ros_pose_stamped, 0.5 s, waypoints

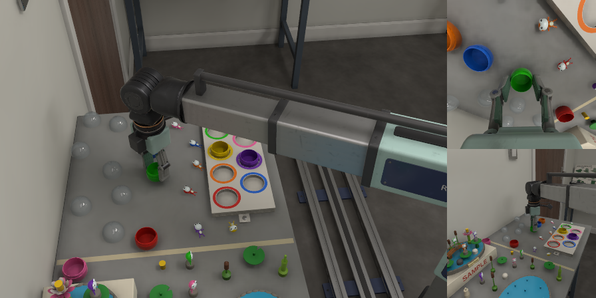R 284 -722 36, 0 0 -100, 2 100 0, 43. Base. Camera 720 -101 861, -51 -48 -72, -68 73 0
pose: {position: {x: 0.2837, y: -0.7221, z: 0.0358}, orientation: {x: -0.009, y: -1.000, z: 0.000, w: 0.001}}
gripper: {position: 0.0433}
base: {forward: 0.0000, left: 0.0000, turn_left: 0.000}

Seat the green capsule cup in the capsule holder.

pose: {position: {x: 0.1214, y: -0.7186, z: 0.0641}, orientation: {x: -0.009, y: -1.000, z: 0.000, w: 0.001}}
gripper: {position: 0.0375}
base: {forward: 0.0002, left: 0.0002, turn_left: 0.000}
